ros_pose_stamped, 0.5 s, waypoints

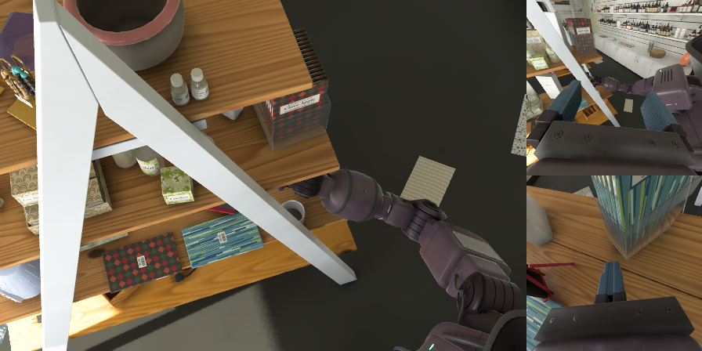R 827 -401 66, 78 -21 -59, -26 -97 -1, 0. L 432 145 534, 20 -98 -7, -96 -19 -18, 94. Camera 514 198 1613, 18 -34 -92, -89 -46 0
right_pose: {position: {x: 0.8269, y: -0.4009, z: 0.0659}, orientation: {x: 0.883, y: -0.118, z: 0.451, w: 0.056}}
right_gripper: {position: 0.0000}
left_pose: {position: {x: 0.4321, y: 0.1447, z: 0.5341}, orientation: {x: 0.523, y: -0.512, z: 0.566, w: 0.379}}
left_gripper: {position: 0.0940}

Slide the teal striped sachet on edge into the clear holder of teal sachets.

right_pose: {position: {x: 0.8332, y: -0.3989, z: 0.0577}, orientation: {x: 0.883, y: -0.120, z: 0.449, w: 0.057}}
left_pose: {position: {x: 0.4329, y: 0.1454, z: 0.5337}, orientation: {x: 0.524, y: -0.511, z: 0.567, w: 0.379}}
